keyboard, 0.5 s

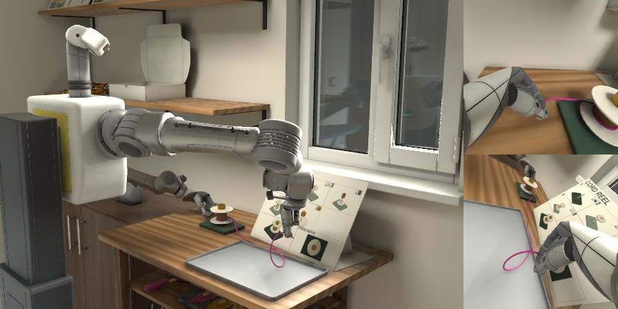R 173 570 1602, 0 100 -1, -5 1 100, 0, tips 19 45 123, 20 55 123, 7 48 67, -11 47 60. L -86 657 2108, 52 73 -43, -63 -1 -78, 0, tips 19 -45 123, 20 -56 124, 7 -49 68, -11 -47 60. Base. Camera 673, 0 19 98, 100 1 0

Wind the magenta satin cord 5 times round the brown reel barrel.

R> a61 w105
